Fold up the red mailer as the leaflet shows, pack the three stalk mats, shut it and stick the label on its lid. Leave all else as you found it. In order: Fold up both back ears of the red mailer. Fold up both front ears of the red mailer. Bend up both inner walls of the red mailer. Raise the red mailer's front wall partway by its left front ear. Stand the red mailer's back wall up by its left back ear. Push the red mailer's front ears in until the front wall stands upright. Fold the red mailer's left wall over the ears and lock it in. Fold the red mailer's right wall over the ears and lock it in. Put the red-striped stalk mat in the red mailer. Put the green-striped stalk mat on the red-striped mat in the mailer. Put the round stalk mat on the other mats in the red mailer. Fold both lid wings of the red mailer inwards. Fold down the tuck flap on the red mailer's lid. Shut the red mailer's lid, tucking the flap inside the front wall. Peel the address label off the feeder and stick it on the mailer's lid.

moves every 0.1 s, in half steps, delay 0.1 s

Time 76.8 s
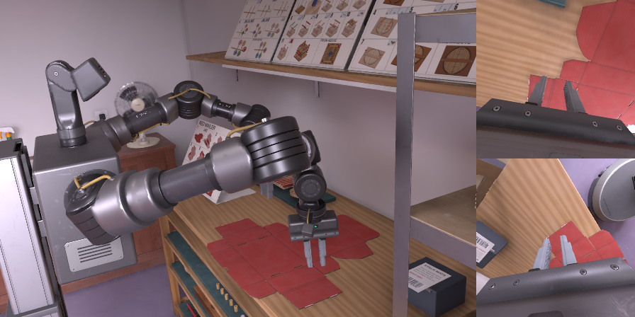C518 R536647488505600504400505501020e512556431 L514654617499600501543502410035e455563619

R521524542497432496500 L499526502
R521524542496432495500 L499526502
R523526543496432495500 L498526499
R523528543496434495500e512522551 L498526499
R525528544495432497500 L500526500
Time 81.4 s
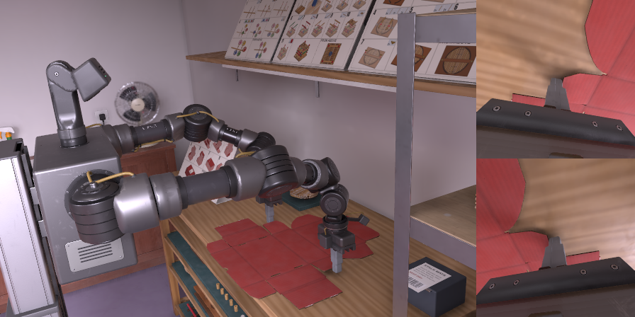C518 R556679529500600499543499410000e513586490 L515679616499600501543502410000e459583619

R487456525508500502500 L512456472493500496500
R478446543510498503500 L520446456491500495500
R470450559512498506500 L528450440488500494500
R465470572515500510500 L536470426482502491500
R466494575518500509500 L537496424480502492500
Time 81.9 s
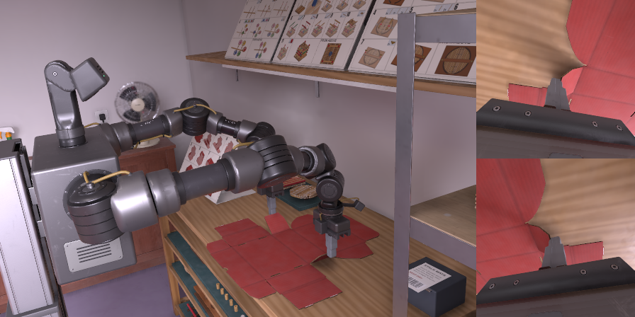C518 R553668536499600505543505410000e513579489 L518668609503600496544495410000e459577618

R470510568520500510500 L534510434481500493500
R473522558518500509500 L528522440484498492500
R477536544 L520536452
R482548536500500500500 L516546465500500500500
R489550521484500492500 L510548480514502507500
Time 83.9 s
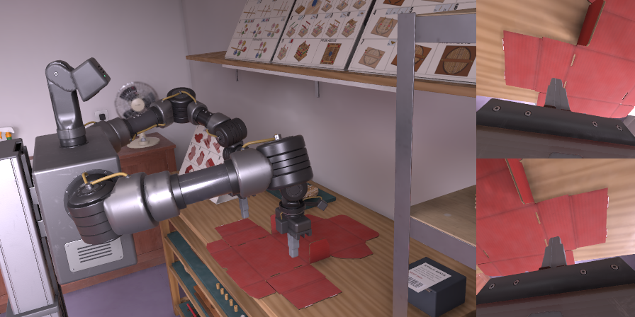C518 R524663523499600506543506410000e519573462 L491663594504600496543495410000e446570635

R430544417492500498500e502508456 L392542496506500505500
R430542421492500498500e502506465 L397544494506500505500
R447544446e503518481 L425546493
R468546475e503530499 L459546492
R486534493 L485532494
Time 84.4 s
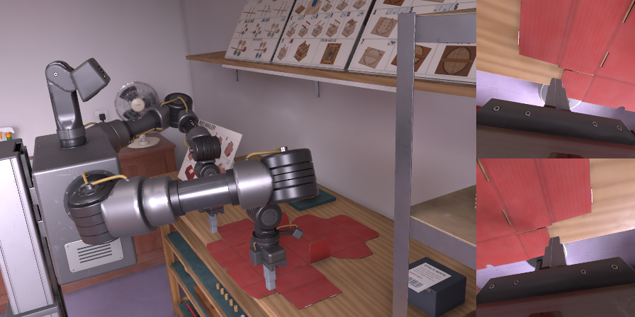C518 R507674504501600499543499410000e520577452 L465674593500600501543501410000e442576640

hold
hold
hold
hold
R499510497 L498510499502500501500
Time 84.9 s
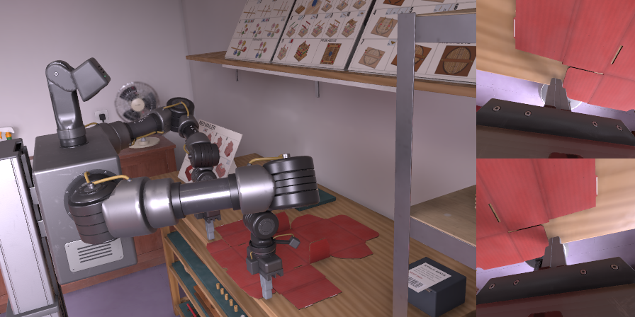C518 R505678503501600499543498410000e520580453 L463678592500600501543501410000e443579640

R497518496 L497518496
R494514504 L500514491
R491504513 L506504485
R492498516 L506498483
R495492511 L505492487
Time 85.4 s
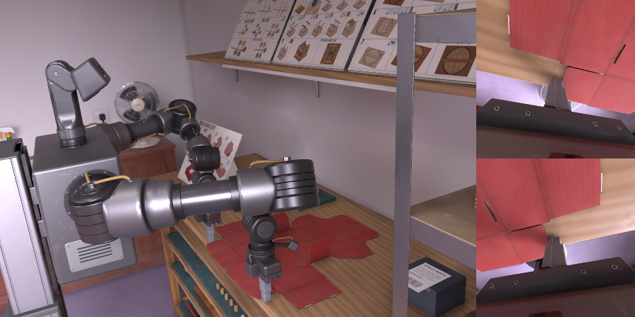C518 R504680504501600499543498410000e520582454 L463680591499600502543503410000e445581638

R495480511 L505480489
R494468512 L507468486
R491462518 L507460481
R491464518 L507464481
R498490504 L502490496
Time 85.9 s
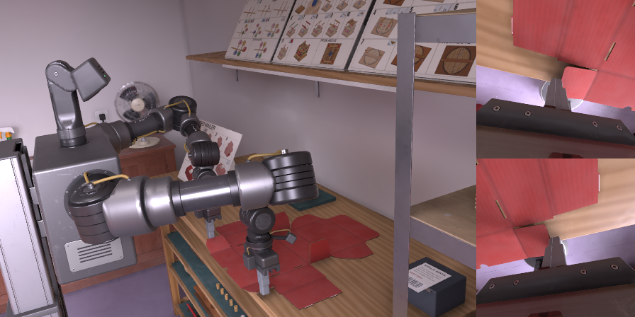C518 R503675505502600497543497410000e520578456 L464675589499600503544504410000e446576637

R507518486 L493518514
R509534482 L493534519
R505534491 L498534508
R497520505502500501500 L503520495498502499500
R493502514504500502500 L505502487496500498500
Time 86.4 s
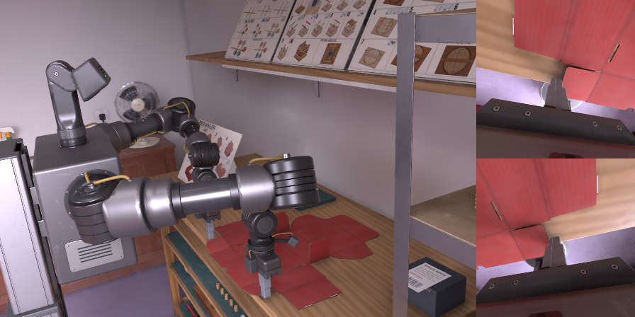C518 R504678503501600498543498410000e520581453 L463678591499600502543502410000e444580639

R491476518504500502500 L507476481497500496500
R487456525505500503500 L511456474495500497500
R481446542511500505500e496464507 L519446458489500495500
R473450558515500506500e496468516 L527450442486500493500
R465468572519500507500e498488521 L535468428482500491500
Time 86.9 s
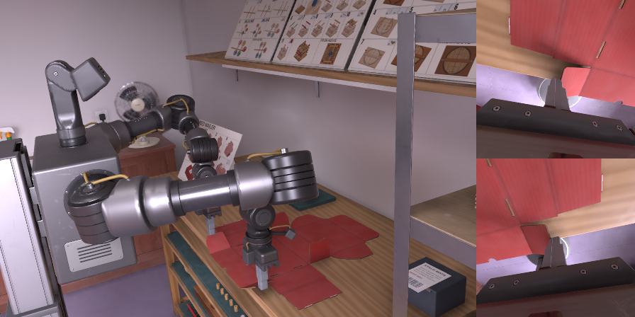C518 R503673506500600500543500410000e520576454 L464673588500600500543500410000e444575638

R465494577520500510500e501512521 L538494425480500490500
R472510569520500510500 L537510433480500490500
R473522558516500508500 L527522442482500491500
R476536546 L519536454491500495500e523534478
R482546536500500500500 L516546465500500500500
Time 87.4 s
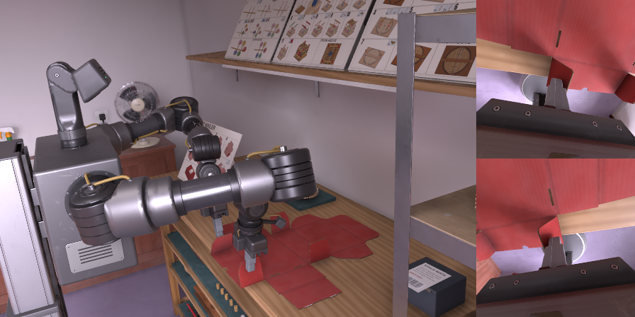C518 R494670524492598516543518411000e520579460 L473669570508598484542482411000e448578634

R492546520486500493500 L510546480514500507500
R496540507475500487500 L505540491525500513500
R499524502479500489500 L502524496521500511500
R498506499 L500506500
R500480496507500504500 L498480504493500496500
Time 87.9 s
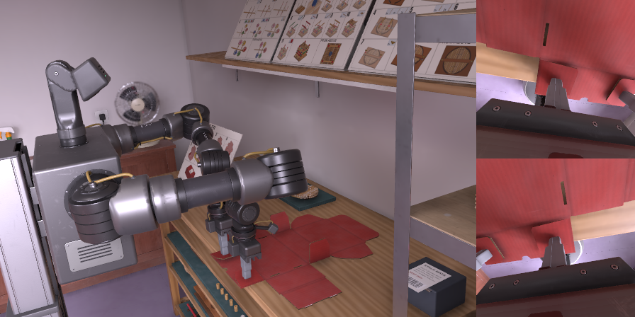C518 R492679529498600505543505410000e517583477 L475678565502600496543495410000e458582620

R505446489518500509500 L495446511482500491500
R518410478514500507500 L493412528486500493500
R527402465506500501500 L488404545496500495500
R553428440504500488500e499438419 L487430581507500490500e442434556
R581468418504500475500e498460402 L486468614518500482500
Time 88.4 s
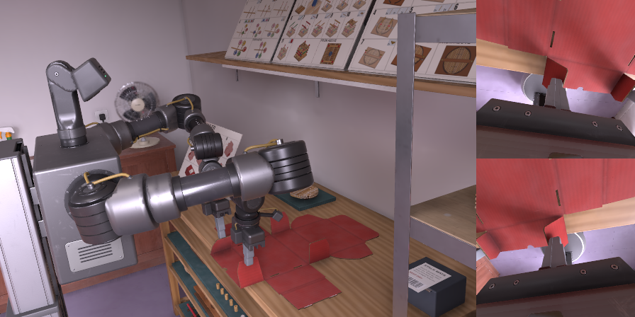C518 R495664525495599512543513411000e519574463 L474664570507599489543487411000e450573631

R598500413502502470500 L492498629523498478500
R606516417503502468500 L501514633523498478500
R607528427504502466500 L509530631523498478500
R609538432504502466500 L515540629525498477500
R610544435504502466500 L518544626525498477500e441544549
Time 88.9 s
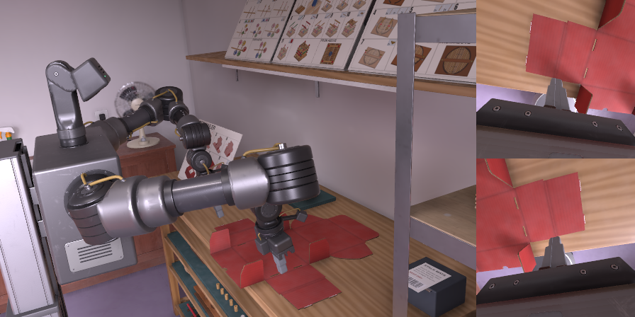C518 R517662506517597516544506411000e518572439 L473661599523597504542494410000e433570648

R606546438503502468500 L517546619523498478500e441546544
R566552460502502479500 L511552575514498485500
R524554483 L503554529
R503538499 L500538504502500496500
hold
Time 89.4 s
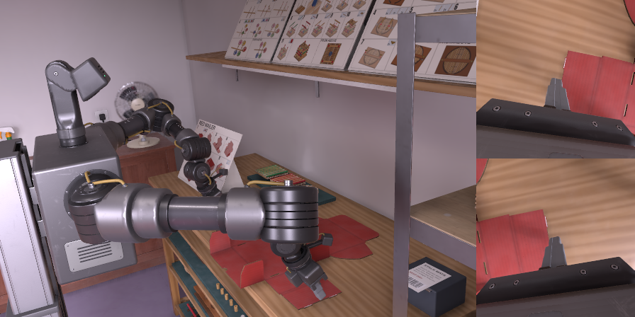C518 R539675493540590517544498410000e516584425 L476675625538590520543502410000e422582656

hold
R498500499
R500500500
R499506502e504496506 L502506496
R497516505 L505516496499500502500
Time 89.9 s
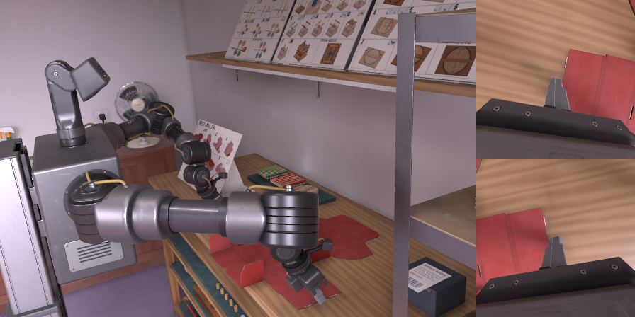C518 R539677493540590518543498410000e516586425 L476677625539590521543502410000e421584657

R495518509500502500500 L504518493
R495512511 L505510491
R495500511 L505500489
R495496511 L505496489
R495486513496498498500 L505484489504500502500
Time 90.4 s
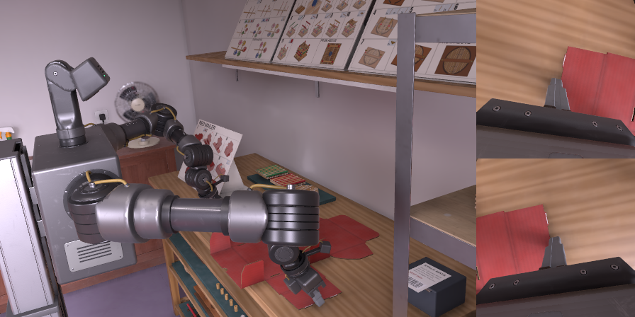C518 R538679494540590517542498409000e517586429 L477679623538590521543502410000e424585655

R493468514489498495500 L506468488511500505500
R490456520484498492500 L509458482516502508500
R488454523482500491500 L512456477518502509500e571446440
R487458529482500491500e507452596 L514458473519502507500e577444425
R486464531482498491500e499444603 L515462472519500507500
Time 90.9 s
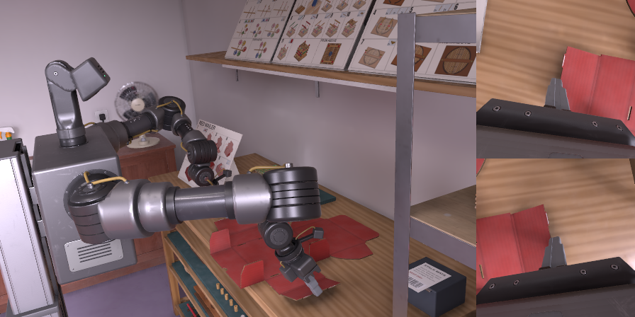C518 R537672496546589505542484411000e519579442 L478672622533589532543516411000e436577646

R494482517493498496500e497462550 L507480486507500504500
R507512486514498507500e498514429 L494512517485500494500
R516544470532500516500 L485546533469502486500
R515566472538500517500 L486566527463500481500
R506556488531500514500 L495554511471500483500
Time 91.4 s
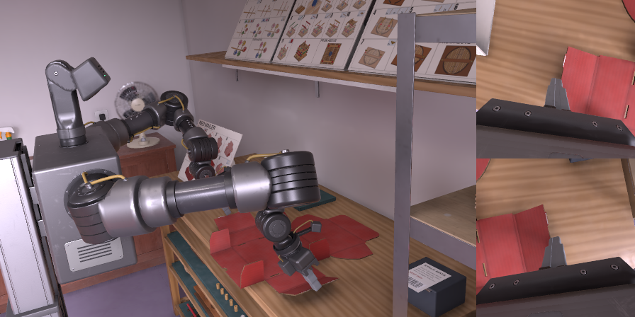C518 R538671495545589507542486410000e519577440 L478671622533589530542515411000e434575647

R498526504520500508500 L502526496481500488500
R493488519515498506500 L508490484486500493500
R489460521515498506500 L511460479484500492500
R483446534522500509500 L516444465477502488500
R475446548531500514500 L521446450470502484500
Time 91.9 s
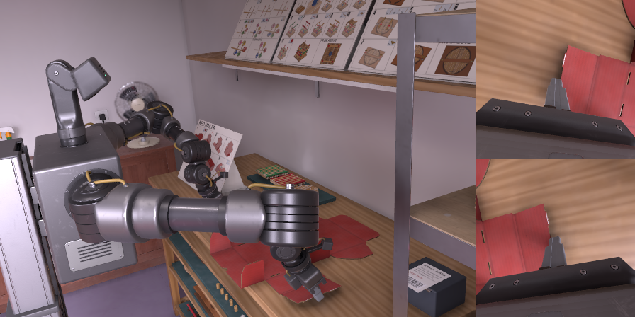C518 R538675495538590523543506410000e516584424 L478675622541590514544494410000e419582658

R469464560534498517500 L527464439467502485500
R468490567532498516500 L529492434466502487500e489518508
R480520553523500512500 L528520449476500490500
R484552535e507538513 L517552466
R487576520495498502500 L509574478503502504500
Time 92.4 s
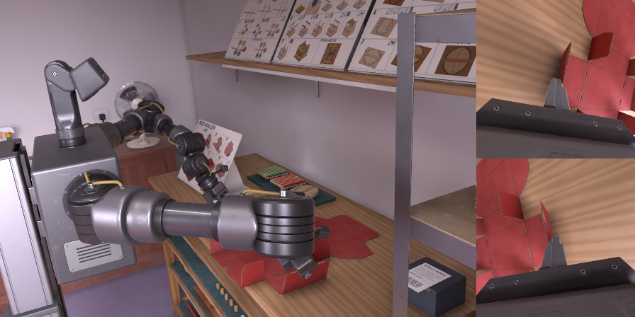C518 R532666508529584545540532414000e513585418 L484666610552585493541468415000e413583661

R498570517480498492500 L509578487519502512500
R498540513474500489500 L509540491525500513500
R492512512477500488500 L502512487524500510500
R490492511484500492500 L503492486517500506500
R494476512 L505474487
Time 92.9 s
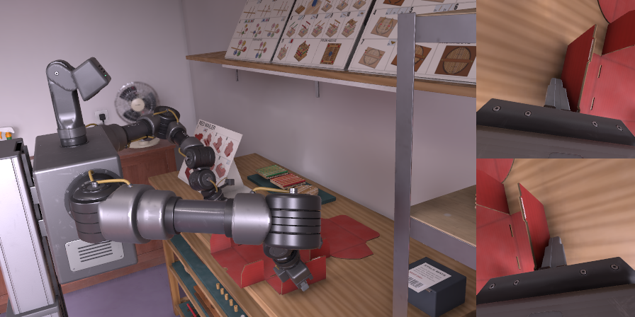C518 R530678511533589533542518411000e518589433 L485678607546589504543482411000e428587653

R494456520 L511456483
R486442527504498500500 L514444473497500496500
R481438537506498501500 L517440462496500495500
R475444548508498502500e501460532 L522444453493502496500
R487464529510498503500e498476504 L514464473491502495500
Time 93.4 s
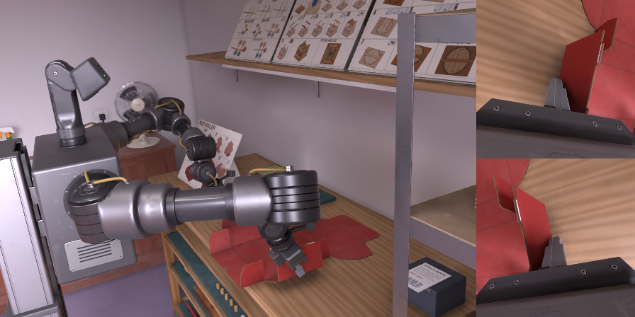C518 R529668514534589529542514410000e519580439 L487667603545589508543486411000e434578648

R509492482512498504500e492504446 L493492519489502495500
R529498439509500505500 L471498561491500495500
R539480415 L458480586e389498567
R521450423502512505500 L445468564498500504536e412478545
R481426450500534513500 L434472515499502511500e459468515
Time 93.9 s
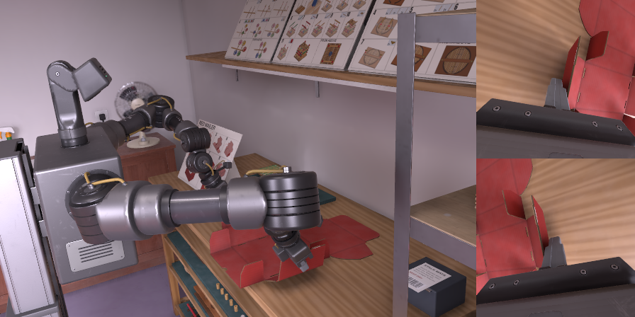C518 R532662507531588535542520411000e516577426 L484662610547588502542479412000e420576657

R456426498499552520500 L428480479500502518500
R451448547496560521500 L427484467500502522500
R456476585495560522540 L430486462500502522500
R462496604495560522540 L433486455500502522500
R466506606496560521540e501478660 L449488442501502521500
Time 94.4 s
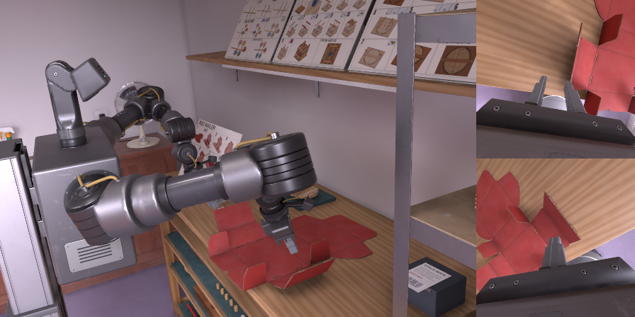C518 R524648510529593522498523403000e516563440 L466656607535594501543485411036e416568657

R467510604498558521540e485480656 L469492428501502521500
R469518603498558521540e477490646 L495496419501502521500
R474534599498558521540e477516628 L516502421501502521500
R478558583498558521536 L529506422501502521500
R485584560498558521500 L534508425501502521500e575490419
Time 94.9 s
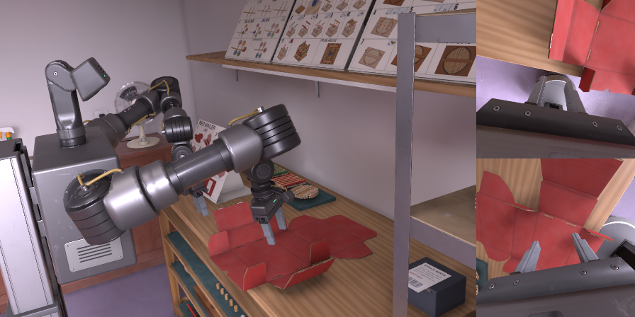C518 R516652537518598506445515418071e513560478 L460654589518598501544493410036e436560642

R490600542499558520500 L535512428499502520500
R493604530499558520500 L531524435499502520500
R495588522501546516500 L520526452499500515500
R496558512501522507500 L509514478
R499530502 L503502495499500502500
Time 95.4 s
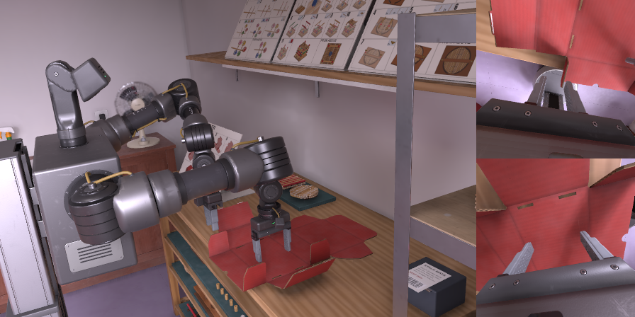C518 R513676549500600499411500455092e511582494 L468659572500600501543500410036e452562624

R498518499
R498514499
hold
hold
hold
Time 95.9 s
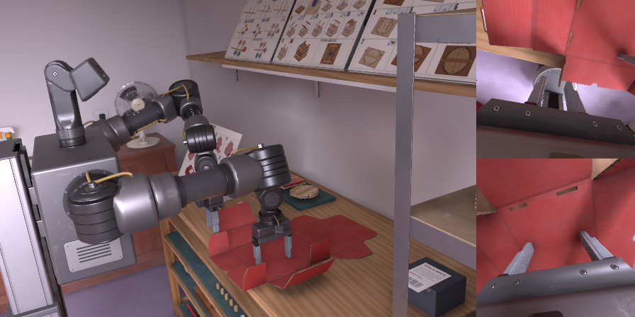C518 R513680549500600500410500457092e511585494 L468659572500600500543500410036e453562623

hold
hold
hold
L504500502
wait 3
R500518500 L501486498
